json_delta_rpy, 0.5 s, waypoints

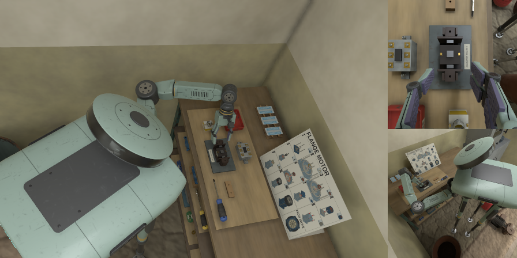R 645 -51 109, -20 -33 -92, -86 52 0, 66. Base. Camera -134 -335 1341, 48 27 -83, 71 -67 19

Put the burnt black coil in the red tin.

{"arm": {"position": {"x": -18.5, "y": -40.0, "z": -2.7}, "rotation": {"roll": -2.3, "pitch": 1.2, "yaw": 0.0}}, "base": {"forward": 0.0, "left": -0.1, "turn_left": 0.0}}
